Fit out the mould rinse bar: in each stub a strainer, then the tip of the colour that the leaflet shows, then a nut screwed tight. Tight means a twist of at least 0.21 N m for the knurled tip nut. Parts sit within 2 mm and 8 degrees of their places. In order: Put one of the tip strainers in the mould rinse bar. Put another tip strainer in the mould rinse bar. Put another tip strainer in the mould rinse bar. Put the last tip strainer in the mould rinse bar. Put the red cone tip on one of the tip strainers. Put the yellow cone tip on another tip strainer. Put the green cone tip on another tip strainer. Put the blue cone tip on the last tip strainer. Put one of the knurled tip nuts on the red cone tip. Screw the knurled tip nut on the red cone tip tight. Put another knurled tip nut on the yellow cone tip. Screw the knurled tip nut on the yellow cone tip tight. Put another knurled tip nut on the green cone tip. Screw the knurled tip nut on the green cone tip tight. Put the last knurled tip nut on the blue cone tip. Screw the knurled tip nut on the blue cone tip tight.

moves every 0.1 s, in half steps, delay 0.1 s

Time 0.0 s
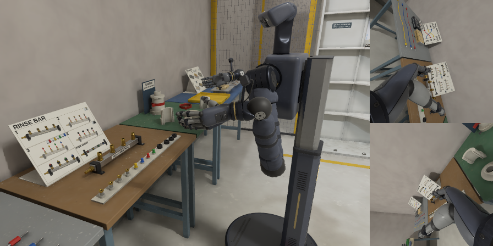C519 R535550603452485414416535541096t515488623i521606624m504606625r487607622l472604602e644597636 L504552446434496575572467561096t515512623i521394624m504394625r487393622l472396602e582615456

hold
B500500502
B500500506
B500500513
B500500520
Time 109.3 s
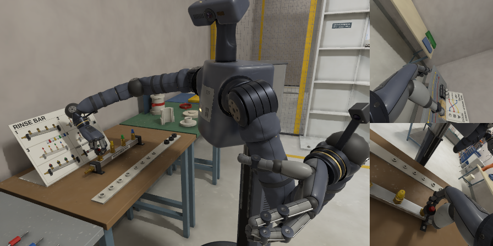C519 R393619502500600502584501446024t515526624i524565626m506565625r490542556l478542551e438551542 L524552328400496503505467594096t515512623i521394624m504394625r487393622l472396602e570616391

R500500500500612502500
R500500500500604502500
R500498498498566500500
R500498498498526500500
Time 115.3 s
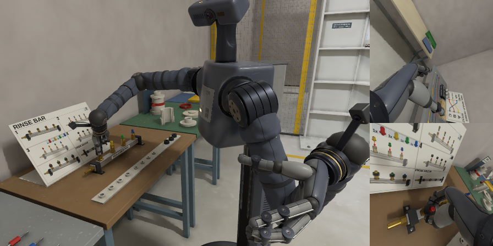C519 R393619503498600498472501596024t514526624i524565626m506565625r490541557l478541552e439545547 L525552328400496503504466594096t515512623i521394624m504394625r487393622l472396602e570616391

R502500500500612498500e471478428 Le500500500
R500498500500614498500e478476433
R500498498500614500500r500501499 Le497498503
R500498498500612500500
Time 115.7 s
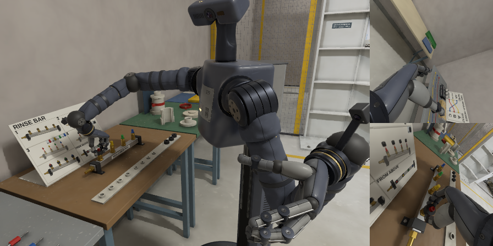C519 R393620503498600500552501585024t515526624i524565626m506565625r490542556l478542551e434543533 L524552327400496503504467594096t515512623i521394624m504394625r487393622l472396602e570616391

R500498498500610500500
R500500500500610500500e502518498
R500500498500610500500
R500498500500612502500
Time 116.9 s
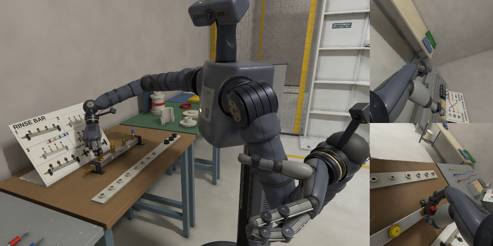C519 R392620503502600502516502401024t514526624i524565625m506565625r490543556l478542551e448550560 L525552328400496503505467594096t515512623i521394624m504394625r487393622l472396602e570616391

hold
hold
R500500498500496500500t503520494i498489497m500492497
R500500498500490500500t501509498i499495499m500496499
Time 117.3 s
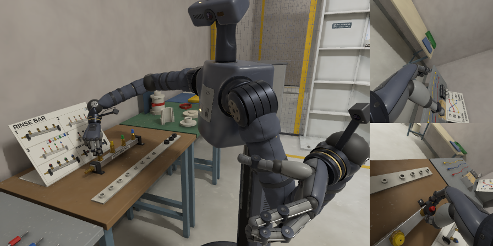C519 R392620503502600501508501400024t514526624i524565625m506565625r490543556l478542551e451549564 L524552328400496503504467594096t515512623i521394624m504394625r487393622l472396602e570616391

R500500498500476500500t500499500i500501500m500501500
R500500498500460500500t500498500i500502500m500502500
R500500500500432500500t499498500i500503500m500503500
R502500500500408500500t499497500i500504500m500504500
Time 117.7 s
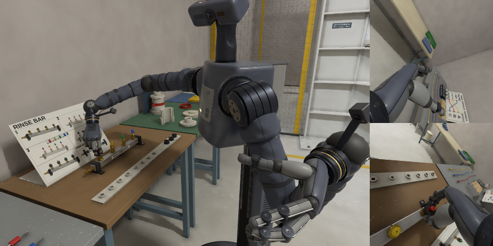C519 R392620502501600501530501405028t514523625i524567626m506566625r490543556l478542551e448550561 L525552328400496503504467594096t515512623i521394624m504394625r487393622l472396602e570616391

R502500500500396500500
R500500500502394498500t500498500m500502500
R500498500502394498500t501500500i500502500m500501500r500500503l501498502
R502498500502392500500t501501500m500501500r500499503l500499503
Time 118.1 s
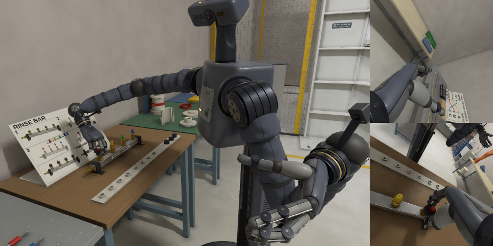C519 R393620502500600501587501450034t514521625i525570626m506570625r490543556l478542551e438552543 L524552328400496503504467594096t515512623i521394624m504394625r487393622l472396602e570616391

R502498502502392500500i499501500m501501500r500498507l500498505
R502500502502394500500r500499504
R500500502502394500500
R500500502502394500500r500500502l501500502e489466483
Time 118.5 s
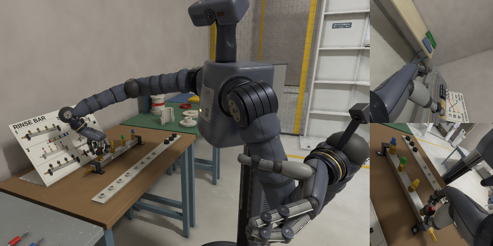C519 R393620502498600501597502526035t515522625i524572626m506571625r490541562l478539556e434550531 L524552328400496503504467594096t515512623i521394624m504394625r487393622l472396602e570616391

R500498502502394500500e495450497
R499498504502394500500r500500502
R500498502502396498500r500500502l500500502
R500500502502396498500
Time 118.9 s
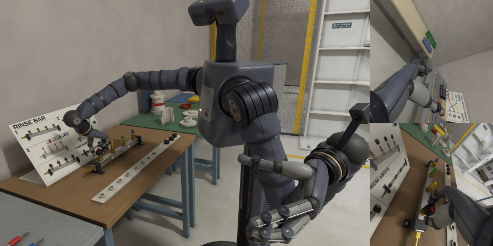C519 R393620503498600500550501586035t515522625i524572626m507571625r490541564l479539558e433542530 L525552327400496503504467594096t515512623i521394624m504394625r487393622l472396602e570616391

R500500502500396500500
R500500502500396500500
R500500500500396500500
R500498500500396500500
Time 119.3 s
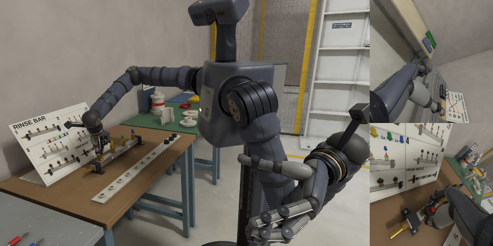C519 R392620503498600499476501597035t515522625i524572626m507571625r490541565l479539559e436536539 L524552328400496503505467594096t515512623i521394624m504394625r487393622l472396602e570616391

R500500500500396500500
R500500500500396500500
R500500500498396500500e552502586
R498500500498396500500e558520585
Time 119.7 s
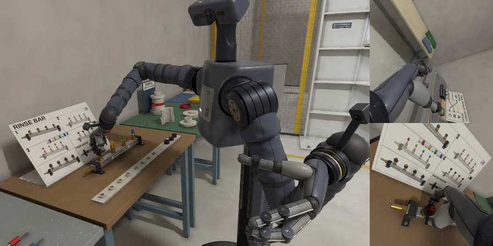C519 R392620503500600498415501552035t515522625i524572626m507571625r490541565l479539559e442532553 L524552328400496503505467594096t515512623i521394624m504394625r487393622l472396602e570616391

R498500502498396500500 Le502500498
R498500502498398500500
R498498502498412502500
R500500502498428500500
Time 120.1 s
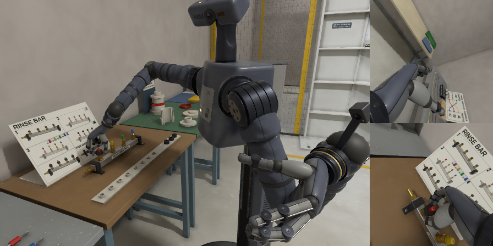C519 R393620502502600499402502480035t515522625i524572626m507571625r490541565l479539559e453533568 L525552328400496503505467594096t515512623i521394624m504394625r487393622l472396602e571616391

R498500502498436500500
R496498501498456502500
R496498501500482502500
R500500500500496500500
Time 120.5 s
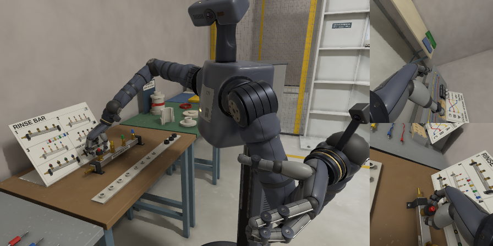C519 R392619503502600499417501444035t515522625i524572626m507571625r490541565l479539559e456530570 L524552328400496503504467594096t515512623i521394624m504394625r487393622l472396602e571616391

R500500500
hold
Rt500503500i500497500m500499500
R500500500500504500500t500506500i500494500m500495500
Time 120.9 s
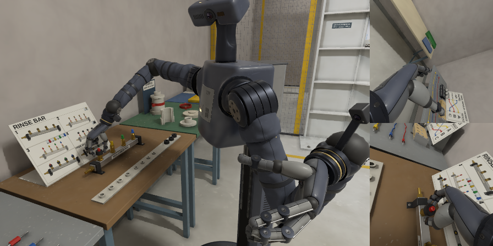C519 R392620503502600499417501444034t515522625i524571626m507571625r490541565l479539559e456530570 L524552328400496503504467594096t515512623i521394624m504394625r487393622l472396602e571616391

R500500500500506500500t500506500i500494500e503514505
R500500500500508500500t500501500i500494500m500495500e503516505
R498500500500508500500i500498499m500495500e503514505
R500500500500508500500t502513497i499494498m499496498e502512502
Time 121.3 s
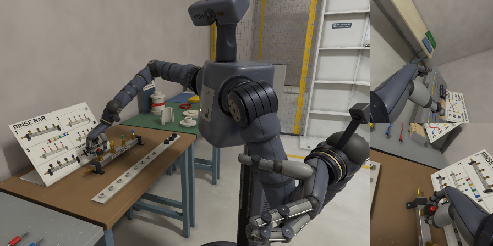C519 R392619503502600499415501447028t514523625i524566626m507566626r490541565l479539559e456532570 L525552328400496503504467594096t515512623i521394624m504394625r487393622l472396602e570616391

R500500500500508500500t503529491i498489496m499491496r500500498l500500498e506512508
R502500500500522500500t505540483i498483494m499485492r500500497l501500497e502520502
R500500500500542500500t505539483i498482493m499484492
R498500500500568500500m499483493r500500497l501501498e489530493
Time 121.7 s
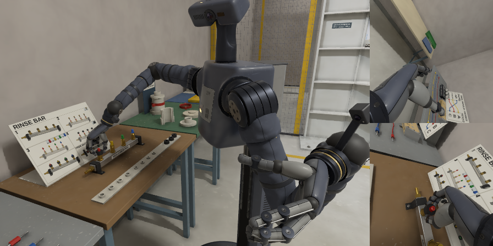C519 R393620503502600498409501459023t513527624i524565625m506566625r490541563l479539557e457535571 L525552328400496503504466594096t515512623i521394624m504394625r487393622l472396602e571616391

R498498502502592500500i496482493l500500498
R498498502502606500500t507537484r499500497l500500498
R498500502502610502500i496481493r499500497l500500498
R498498502500610502500
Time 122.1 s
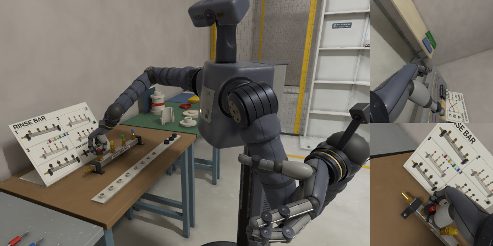C519 R393620503501600498403501524022t513527624i524565625m505565625r490541560l479540555e452540567 L525552328400496503504466594096t515512623i521394624m504394625r487393622l472396602e571616390

R500498502500610500500t508537484r500501497l500501498e446510422
R500500502500610498500
R500498502502608498500
R500498502502608498500r500501499l500501498e466518425
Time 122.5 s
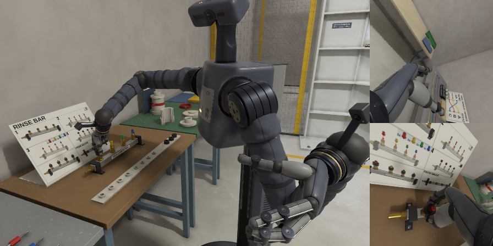C519 R392620503498600497450501587022t514527624i524564625m504565625r490541557l478541552e441544551 L524552328400496503504466594096t515512623i521394624m504394625r487393622l472396602e571616390

R502500502500610498500e471506430
R502500502500610500500e474486433
R502498500500610500500e479486440
R502498500500610498500e485492447
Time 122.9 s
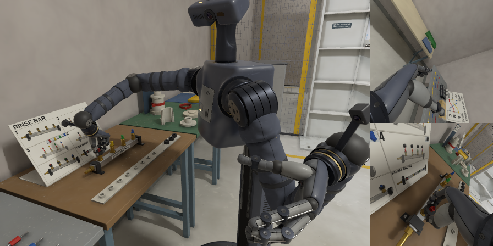C519 R393620503497600500526501596022t514527624i524565625m504564625r490542556l478542551e435545537 L524552327400496503504466594096t515512623i521394624m504394625r487393622l472396602e571616391

R502498500498610500500
R502498500498608500500
R502498500498608500500
R502498500498610500500
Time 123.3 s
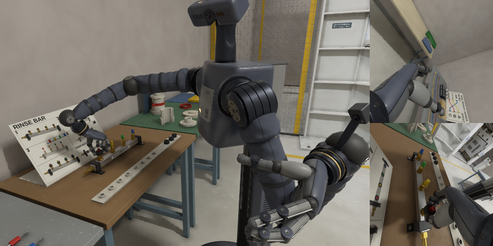C519 R392620503498600502587501548022t514527624i524565625m504564625r490542556l478542551e433547529 L524552328400496503504467594096t515512623i521394624m504394625r487393622l472396602e571616391

R502498500500610500500
R502500500500608502500
R504500501498608502500e524500573
R504500501498610502500
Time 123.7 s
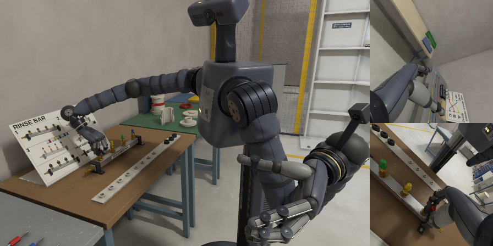C519 R393620503500600503596501472022t513527624i524564625m505564625r490542556l478542551e435551534 L524552328400496503504466594096t515512623i521394624m504394625r487393622l472396602e571616391

R504500501498610502500
R504498499498604502500m501483492r500501499
R503498497498596502500
R501498496498584502500t517537484i497484494m500481491
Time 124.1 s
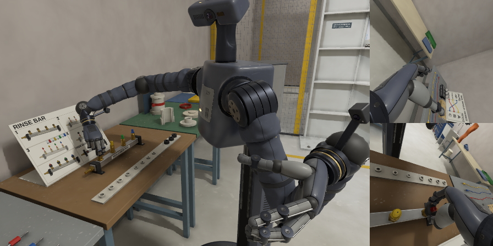C519 R393620503502600503550502413020t504528623i524561624m506566625r490543556l478542551e443550552 L524552328400496503505467594096t515512623i521394624m504394625r487393622l472396602e571616391

R499498496498572502500t520537484
R497498495498548502500t523536485m498480491
Rt525537484
Rt527537484
